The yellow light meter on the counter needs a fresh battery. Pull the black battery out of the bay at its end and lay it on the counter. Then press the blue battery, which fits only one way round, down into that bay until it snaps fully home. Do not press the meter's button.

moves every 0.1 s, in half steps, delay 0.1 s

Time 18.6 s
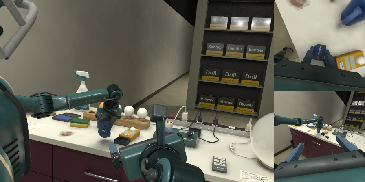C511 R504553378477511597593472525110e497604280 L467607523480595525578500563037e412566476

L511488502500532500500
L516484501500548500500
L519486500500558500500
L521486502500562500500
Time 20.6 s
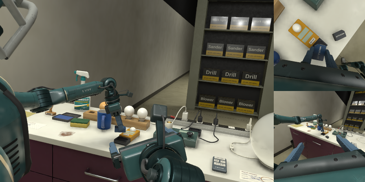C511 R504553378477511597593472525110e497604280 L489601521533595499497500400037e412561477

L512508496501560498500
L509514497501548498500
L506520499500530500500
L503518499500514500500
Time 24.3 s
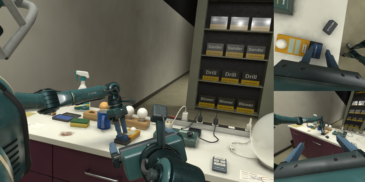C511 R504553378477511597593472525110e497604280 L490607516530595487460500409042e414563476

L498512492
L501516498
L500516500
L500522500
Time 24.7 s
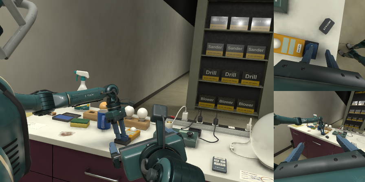C511 R504553378477511597593472525110e497604280 L489609514531594487460501408042e413564476

L499524502
L500520500
L500516500
L500506500
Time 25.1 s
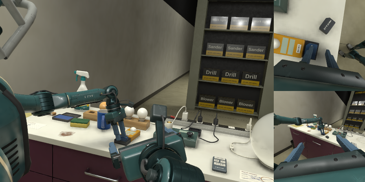C511 R504553377477511597593472525110e497604280 L489610514531594488460501408042e413564476

L498498499
L500496500
L500496500
hold
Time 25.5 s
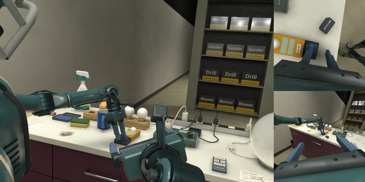C511 R504553378477511597593472525110e497604280 L489609514530594487460500409042e413564476

hold
L497476498500500500530
L494448491
L485426478499500494500
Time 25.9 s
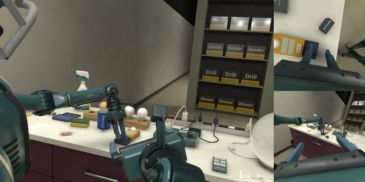C511 R504553378477511597593472525110e497604280 L489605514530594487460500408047e412562477

L474418466495500489500
L464418453492500483500
L464426445488500478500
L468444450488500478500
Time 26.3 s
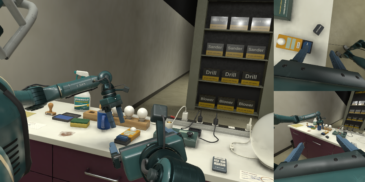C511 R504553378477511597593472525110e497604280 L483588505540590484460501408072e397559479

L475462462491500485500
L485478476494500491500
L492490487496500495500
hold
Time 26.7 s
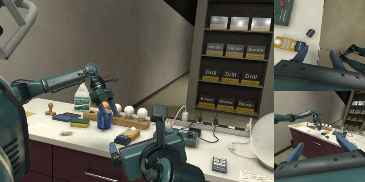C511 R504553378477511597593472525110e497604280 L479580498549585479460501408072e387556478

L498498499
hold
hold
hold
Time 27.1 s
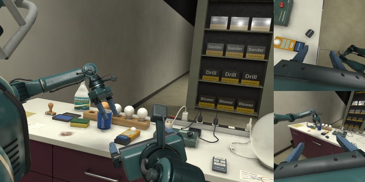C511 R504553378477511597593472525110e497604280 L478580498549584479460500408072e387556478

hold
hold
hold
hold
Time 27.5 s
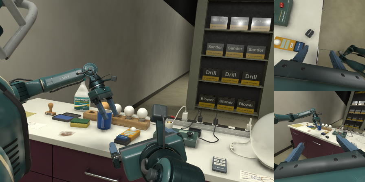C511 R504553378477511597593472525110e497604280 L478580498549584479460500408072e387556478

hold
hold
hold
hold
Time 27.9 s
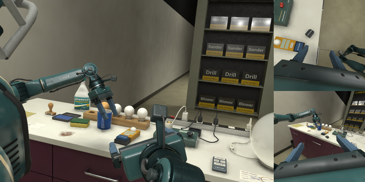C511 R504553378477511597593472525110e497604280 L478580498549584479460500408072e387556478

done
